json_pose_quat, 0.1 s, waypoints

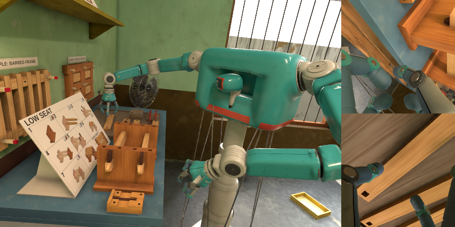R 360 -681 93, 0 0 -100, -88 47 0, 53, tips 0 -33 124, 93 0 111, 0 33 123, -92 0 112. L 432 70 79, 20 -71 -68, 81 -27 52, 6, tips 0 0 123, 19 0 91, 0 -19 91, -19 0 91. Base. Camera 866 456 505, -64 -70 -31, -76 65 10
{"right": {"position": [0.360, -0.681, 0.093], "rotation": [0.000, -0.515, 0.857, -0.002], "gripper": 0.053, "thumb": [0.000, -0.033, 0.124], "index": [0.093, 0.000, 0.111], "middle": [0.000, 0.033, 0.123], "ring": [-0.092, 0.000, 0.112]}, "left": {"position": [0.432, 0.070, 0.079], "rotation": [0.388, 0.790, 0.465, -0.100], "gripper": 0.006, "thumb": [0.000, 0.000, 0.123], "index": [0.019, 0.000, 0.091], "middle": [0.000, -0.019, 0.091], "ring": [-0.019, 0.000, 0.091]}, "base": [0.000, 0.000, 0.000]}

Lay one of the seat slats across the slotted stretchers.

{"right": {"position": [0.351, -0.694, 0.051], "rotation": [0.000, -0.511, 0.859, -0.002], "thumb": [0.000, -0.031, 0.124], "index": [0.096, 0.000, 0.108], "middle": [0.000, 0.031, 0.123], "ring": [-0.096, 0.000, 0.108]}, "left": {"position": [0.432, 0.069, 0.080], "rotation": [0.384, 0.791, 0.465, -0.101], "gripper": 0.005, "thumb": [0.000, 0.000, 0.124], "index": [0.019, 0.000, 0.092], "middle": [0.000, -0.020, 0.091], "ring": [-0.019, 0.000, 0.092]}, "base": [0.000, 0.000, -0.001]}
